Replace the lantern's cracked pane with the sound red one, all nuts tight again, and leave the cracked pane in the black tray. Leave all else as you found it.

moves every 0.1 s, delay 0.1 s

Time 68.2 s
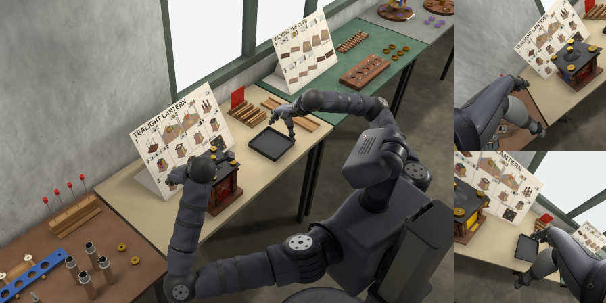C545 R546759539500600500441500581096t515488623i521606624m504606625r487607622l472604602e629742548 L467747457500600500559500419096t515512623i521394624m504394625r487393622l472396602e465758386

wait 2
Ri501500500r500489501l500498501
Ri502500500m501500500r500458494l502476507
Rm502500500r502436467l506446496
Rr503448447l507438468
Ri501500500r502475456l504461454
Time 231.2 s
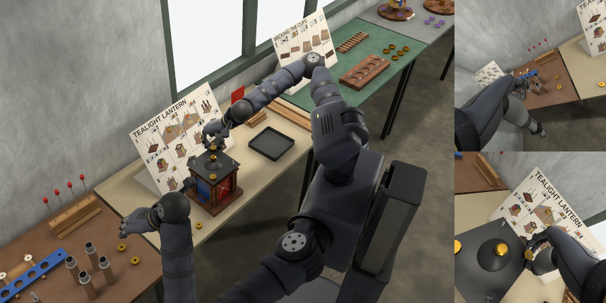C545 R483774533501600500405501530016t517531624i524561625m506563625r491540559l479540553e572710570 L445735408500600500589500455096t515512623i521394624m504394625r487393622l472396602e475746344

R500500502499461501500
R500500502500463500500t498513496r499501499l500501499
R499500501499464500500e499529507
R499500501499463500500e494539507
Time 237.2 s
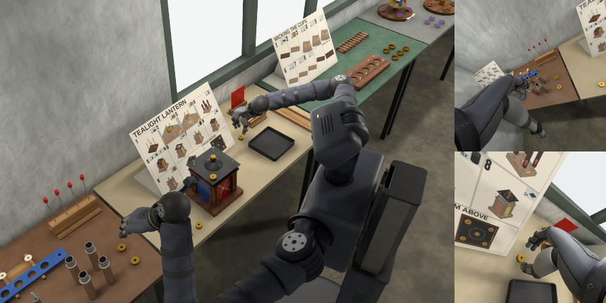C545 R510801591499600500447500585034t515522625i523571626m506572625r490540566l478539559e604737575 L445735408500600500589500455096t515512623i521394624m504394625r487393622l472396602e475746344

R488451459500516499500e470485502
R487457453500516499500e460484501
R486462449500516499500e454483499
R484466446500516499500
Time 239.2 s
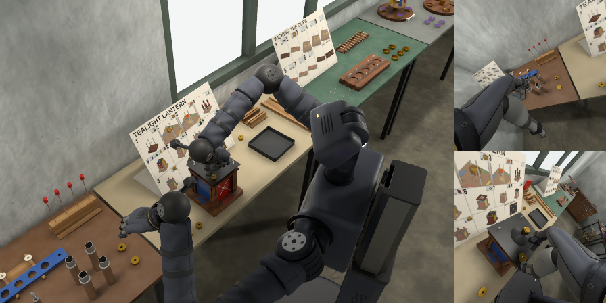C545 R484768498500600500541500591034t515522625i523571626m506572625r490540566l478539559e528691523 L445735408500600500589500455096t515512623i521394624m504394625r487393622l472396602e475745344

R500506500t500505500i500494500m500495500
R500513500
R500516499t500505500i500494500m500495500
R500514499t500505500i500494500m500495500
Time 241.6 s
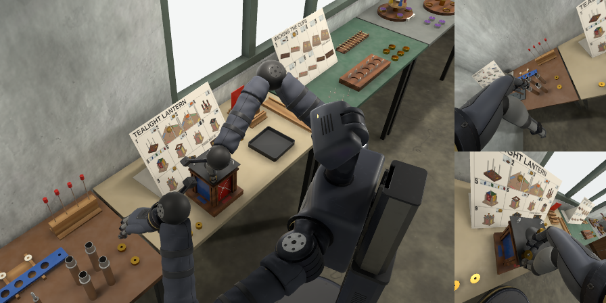C545 R483775497501600500490500600016t516530625i524561626m506562625r490541556l478542551e530691528 L444735408500600500589500455096t515512623i521394624m504394625r487393622l472396602e475745344

R500500501499452500500t499512497i499494498m500496499e524495529
R500500501500446500500t500514496m500495498
R501500501500445500500t500515495i498493497e533505540
R501500501500445500500t500517494i498492497m500494497
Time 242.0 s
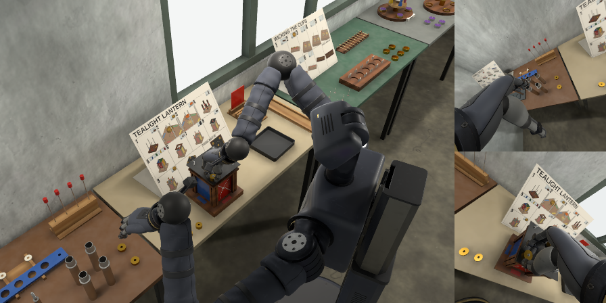C545 R483775497500600500426500567016t516530625i524561626m506562625r490543556l478542551e540690539 L445735408500600500589500455096t515512623i521394624m504394625r487393622l472396602e475745344

R500500501500446501500t500516495e537515541
R500500501499451501500
R500500501499457500500m500494498e526507521
R500500501500461500500
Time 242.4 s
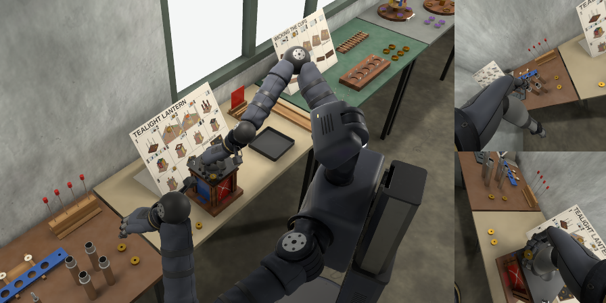C545 R483775497500600500400500498016t516531624i524561625m506562625r490543556l478542551e554695556 L445734408500600500589500455096t515512623i521394624m504394625r487393622l472396602e475746344

R500500501500465500500
R500500501499467500500
R500500501499468501500e503535518
R500500500499466501500e498553521
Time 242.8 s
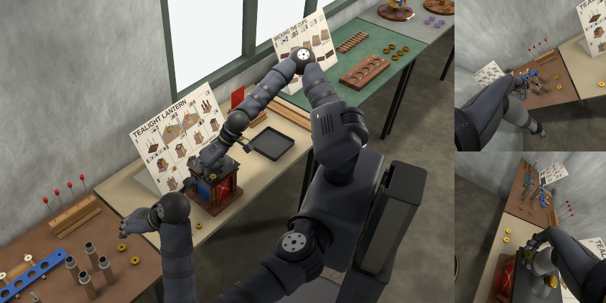C545 R483775497501600501412501453016t516531624i524561625m506562625r490543556l478542551e560699561 L445735408500600500589500455096t515512623i521394624m504394625r487393622l472396602e475745344

R500500500499464500500t499513496e492560516
R499500501499462499500t499511497i498493498m500495498e485554506
R500500501500456500500
R500500500500451500500t500513496i498491497m500494497
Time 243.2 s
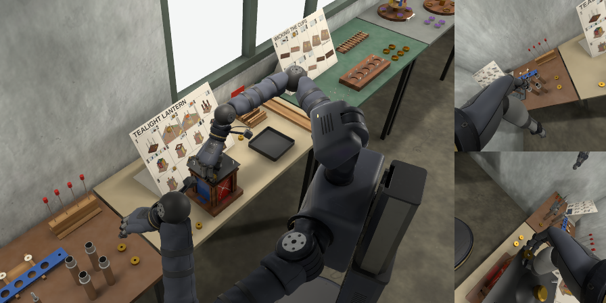C545 R483775497500600500454500411016t515531624i524562626m506562625r490543556l478542551e557722567 L445735408500600500589500455096t515512623i521394624m504394625r487393622l472396602e475745344

R500500500500456500500t500515495i498490497m500493497
R500500500500466500500
R500500500500480500500
Rt500511497i499492497m501495498
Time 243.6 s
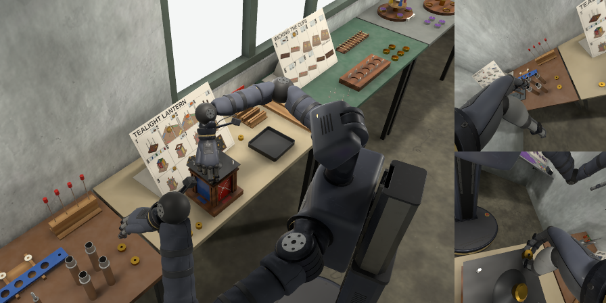C545 R483775497500600500510500401016t515531624i524561626m506562625r490543556l478542551e545730562 L444735408500600500589500455096t515512623i521394624m504394625r487393622l472396602e475746344

Rt500510498i499493498
R500500500500500500500t500510497
Rt500511497m500495499
Rt500510497i499494498m500496499
R500500500500502500500t500504499i499498499m500498499
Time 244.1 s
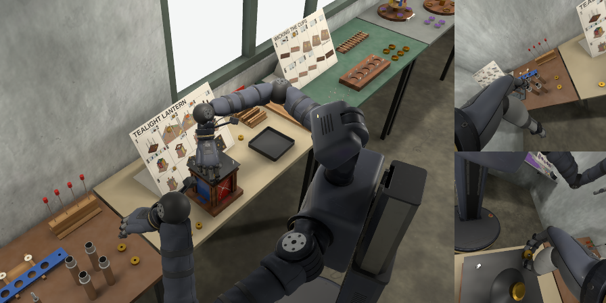C545 R483775497500600499513499401016t515530624i524561626m506562625r490543556l478542551e544731561 L445735408500600500589500455096t515512623i521394624m504394625r487393622l472396602e475746344

R500500500500506500500t500499500i500501500m500500499
R500500501501515500500t500498500i500502500m500502500e511494507
R500500501501525500500t500497500i500503500m500503500
R500500500500537500500t500496500i500504500m500504500e525488514
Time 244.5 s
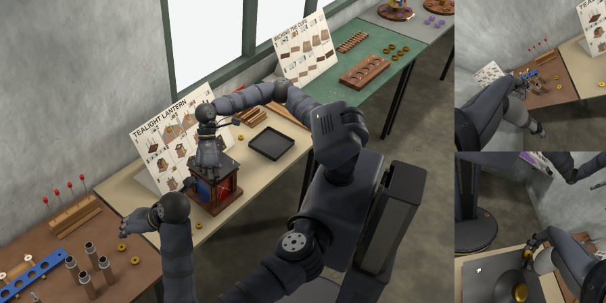C545 R483775497500600500502500400020t515529624i524563626m506564625r490543556l478542551e546730562 L444735408500600500589500455096t515512623i521394624m504394625r487393622l472396602e475746344

R500500500500547500500e530477514
R501499500500546501500i500503500r500499501l500499501
R501499499499541501500r500499502l500500503e519472504
R500499499499538500500t501500500r500498506l500499503
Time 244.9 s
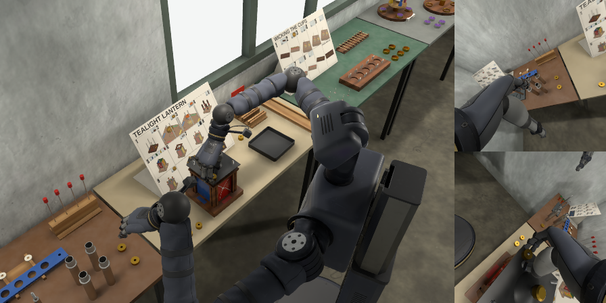C545 R483775498500600501444501417027t514525624i524567626m506567625r490543556l478541551e557722567 L445735408500600500589500455096t515512623i521394624m504394625r487393622l472396602e475746344

R500499500500537500500i499500500r500499504l501498506
R500500500500537500500r501497504e499474491
R501500500500538500500r501498503l500500503
R500500499500541500500r500499503l500500502
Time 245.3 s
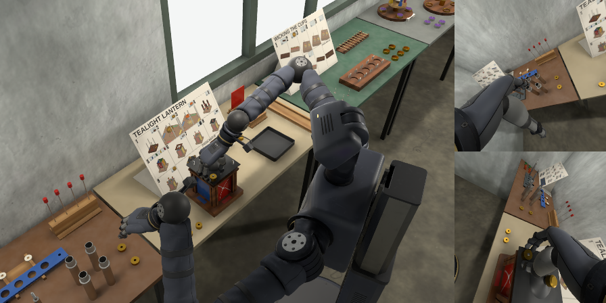C545 R483774498500600500412500453028t515525624i524568626m506568625r490541561l478540556e559710566 L444735408500600500589500455096t515512623i521394624m504394625r487393622l472396602e475746344

R499500499500544500500e476484481
R499500500500547500500r500501503l501499502
R500499500501551500500r500501501e464484468
R500500499501553499500r500501501
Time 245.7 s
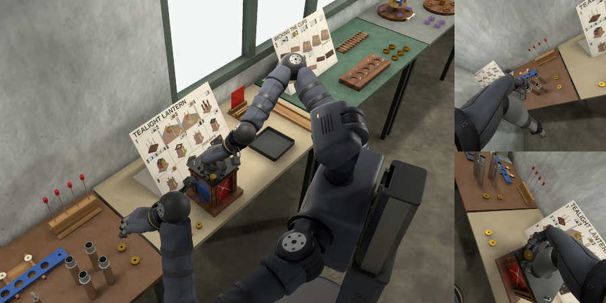C545 R483775498500600499401500513027t515525624i523568626m506568625r490539564l478539559e551704558 L445734408500600500589500455096t515512623i521394624m504394625r487393622l472396602e475745344

R499500499500554499500e461490459
R500500500500555499500
R501500500501555499500
R501501499501554499500e473505467
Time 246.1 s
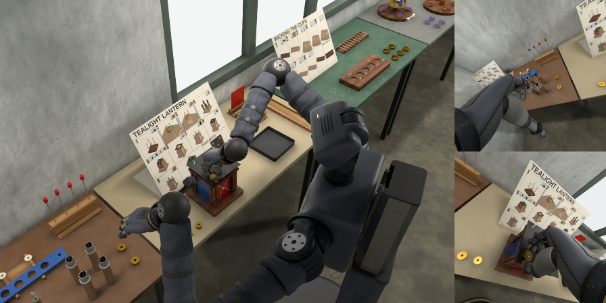C545 R483774498499600499447501585028t515525624i523568626m506568625r490540566l479539560e535699542 L444735408500600500589500455096t515512623i521394624m504394625r487393622l472396602e475745344

R501501499500554499500e479500468
R501500499500547499500e486495472
R500499500500537499500e492491477
R500499500500523499500e496492484
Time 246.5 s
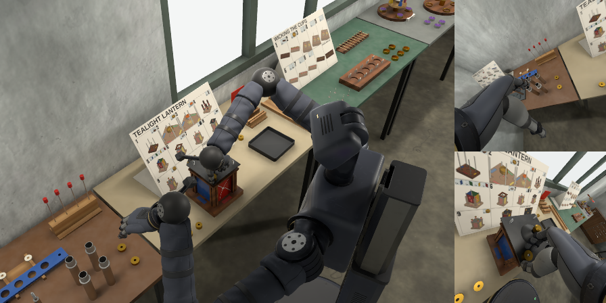C545 R483775497499600500521500598028t515525624i523568626m506568625r490540566l479539560e526699529 L444735408500600500589500455096t515512623i521394624m504394625r487393622l472396602e475745344

hold
hold
Rt500501500i500498500
Rt500505500i500494500m500496500
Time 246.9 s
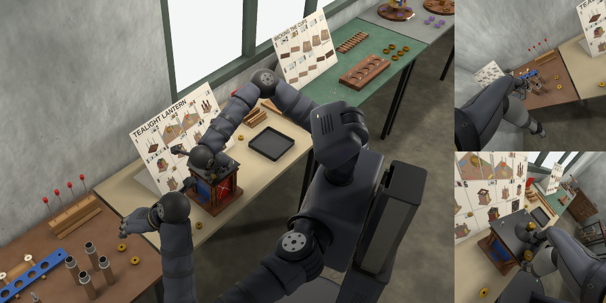C545 R483774497500600500540500591028t515525624i523568626m506568625r490540566l479539560e525697525 L445735408500600500589500455096t515512623i521394624m504394625r487393622l472396602e475745344

hold
R500500500500499500500t500505500i500494500m500496500
R500500500500497500500t500499500i500494500m500496500
R501500500500496500500i500499500m500496501
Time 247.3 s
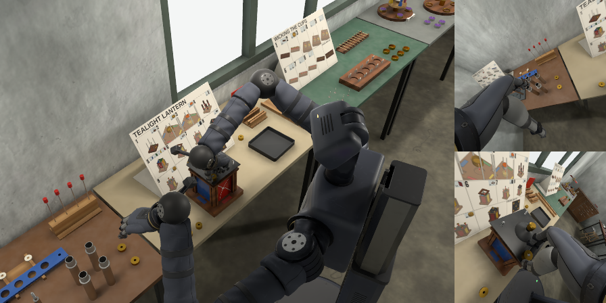C545 R483774497500600500539500592019t515528625i524562626m506564625r490540566l479539560e525697525 L444735408500600500589500455096t515512623i521394624m504394625r487393622l472396602e475745344

R501500500499494500500t500502499i500497499m500501500
R500500500499486500500t500509498i499496498m500499499l500500499
R500500500500476500500t500513497i499493498m500497498r500500497l500500497
R501500500500463501500t500515496i499492497m500495497l501500497e512491512
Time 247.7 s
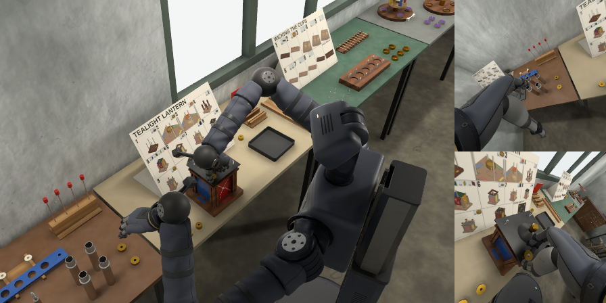C545 R483774498500600499524501597018t516528624i524561626m506563625r490540566l479539559e526697527 L444735408500600500589500455096t515512623i521394624m504394625r487393622l472396602e475745344

R501500500500453501500i499492498m500495498r500500497
R501500501500447500500r500500497l501501497e523491526
R501500501500446500500
R501500501500446500500r500500497
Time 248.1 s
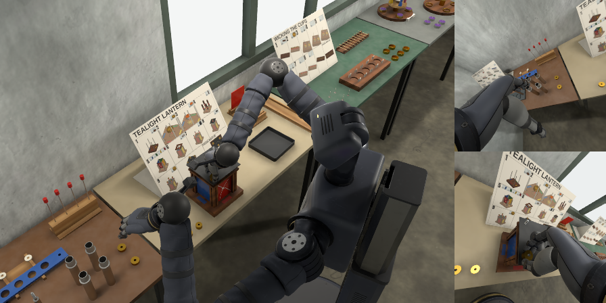C545 R483774497500600500455501589017t516529624i524560626m507562625r490540562l479539556e533693535 L445735408500600500589500455096t515512623i521394624m504394625r487393622l472396602e475745344

R501500501500446500500r500500497l500500498e535506541
R501500501499446501500
R501500501499447501500r500501497l500500498e538514539
R501500501500452500500
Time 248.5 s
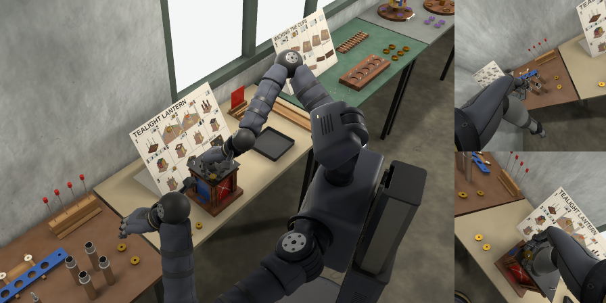C545 R483774497500600500404500530017t516530624i524560626m507562625r490540559l479540553e547696551 L445735408500600500589500455096t515512623i521394624m504394625r487393622l472396602e475746344

R501500501500458500500e526507520
R501500502499462500500r499501499l500501499
R500500502499465500500e514508511
R500500502499467500500
